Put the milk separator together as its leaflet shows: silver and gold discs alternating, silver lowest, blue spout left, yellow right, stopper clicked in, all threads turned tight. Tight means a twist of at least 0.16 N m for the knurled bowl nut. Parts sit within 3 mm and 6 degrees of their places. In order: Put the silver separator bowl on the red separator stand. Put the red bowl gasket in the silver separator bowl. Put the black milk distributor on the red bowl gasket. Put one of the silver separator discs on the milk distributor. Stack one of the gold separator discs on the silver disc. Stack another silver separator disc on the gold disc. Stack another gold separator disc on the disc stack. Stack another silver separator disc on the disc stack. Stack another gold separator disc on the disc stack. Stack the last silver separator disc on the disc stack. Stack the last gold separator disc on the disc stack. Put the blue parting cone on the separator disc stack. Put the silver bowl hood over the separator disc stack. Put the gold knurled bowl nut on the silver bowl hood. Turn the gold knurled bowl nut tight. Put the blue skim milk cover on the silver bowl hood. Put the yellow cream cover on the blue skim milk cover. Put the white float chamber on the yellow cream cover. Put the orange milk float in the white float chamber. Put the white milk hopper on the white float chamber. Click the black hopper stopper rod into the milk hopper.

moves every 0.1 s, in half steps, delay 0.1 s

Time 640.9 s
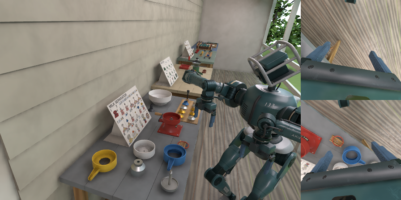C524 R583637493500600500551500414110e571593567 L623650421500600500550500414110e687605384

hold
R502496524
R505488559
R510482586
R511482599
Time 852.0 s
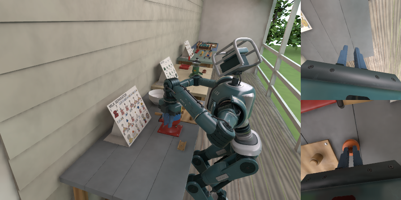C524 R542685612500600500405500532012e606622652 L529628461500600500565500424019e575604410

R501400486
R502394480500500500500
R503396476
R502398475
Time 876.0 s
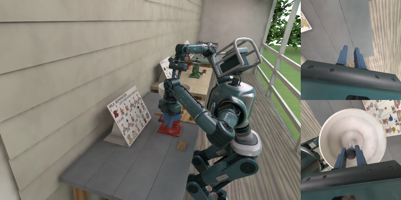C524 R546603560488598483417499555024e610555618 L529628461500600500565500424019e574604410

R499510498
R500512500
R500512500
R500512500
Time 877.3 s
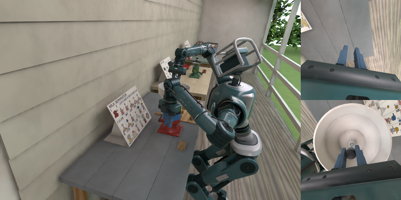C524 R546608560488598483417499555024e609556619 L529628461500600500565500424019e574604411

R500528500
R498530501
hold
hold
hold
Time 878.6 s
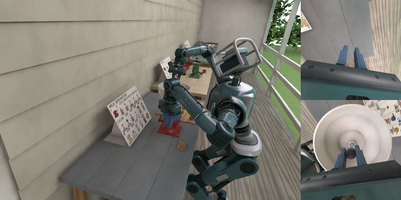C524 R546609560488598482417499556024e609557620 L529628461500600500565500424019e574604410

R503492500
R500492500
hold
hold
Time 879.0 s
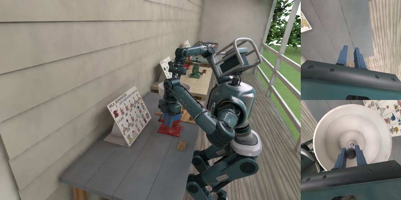C524 R546608560488598483417499556024e609557619 L529628461500600500565500424019e574604411

hold
R500504500
R500508500
R500506500
hold
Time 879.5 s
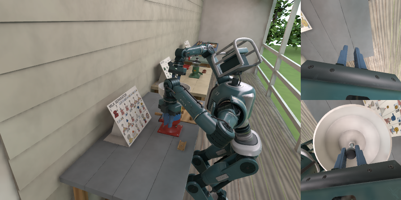C524 R546609560488598483417499556024e609557620 L529628462500600500565500424019e574604411

hold
R502504499502500499520
hold
hold
hold
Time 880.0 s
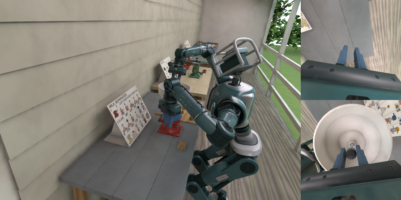C524 R546609560488598483417500556042e609557620 L529628461500600500565500424019e574604410

hold
hold
R500484500
R500454500
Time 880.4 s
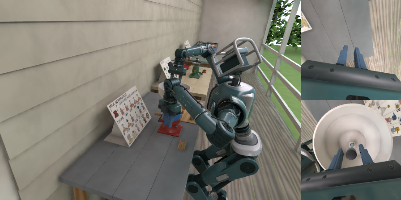C524 R546608560488598483417500556044e609557619 L529628461500600500565500424019e574604410

R504444505500500500516
R510456512
R526476530503500497500e527490513
R550494555506500498500
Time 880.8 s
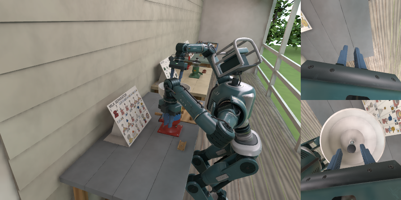C524 R548599562489598484417500556059e613555620 L529628461500600500565500424019e574604410

R567506572507500496500
R571510579506500495500
R571512579506500495500e565518557
R571514579508500493500
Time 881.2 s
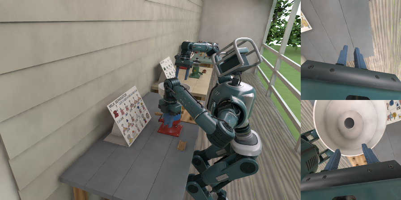C524 R564600580491599489417499556060e627557633 L529628461500600500565500424019e574604410

R573514579508500493500e555540564
R572516581506500495500
R570516582506500495500
R572514581508500493500
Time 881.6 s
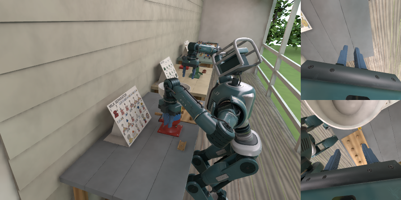C524 R577603595494600493417499556060e640567647 L529628462500600500565500424019e574604410

R571514579508500493500
R571514579508500493500
R568514576508500493500
R563512570506500495500
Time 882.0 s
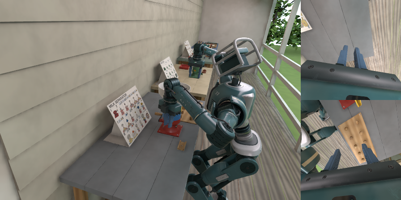C524 R595606615498600498417500556060e653580656 L529628461500600500565500424019e574604410

R546508550505500496500
R520504523
R504500505
hold
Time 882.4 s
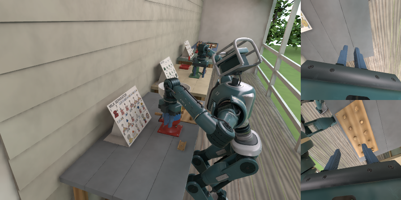C524 R601607621500600500417500556060e657587658 L529628461500600500565500424019e574604410

hold
hold
hold
hold
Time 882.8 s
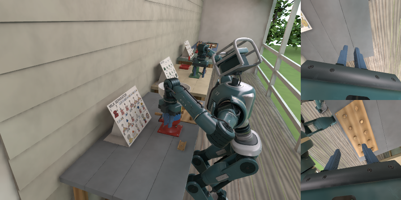C524 R601607621500600500417500556060e657586658 L529628461500600500565500424019e574604410

hold
hold
hold
hold
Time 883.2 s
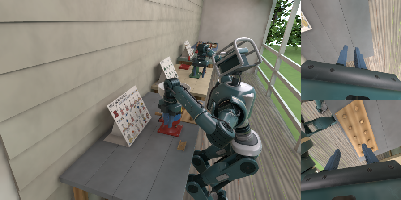C524 R601607621500600500417500556060e657586658 L529628461500600500565500424019e574604410

done
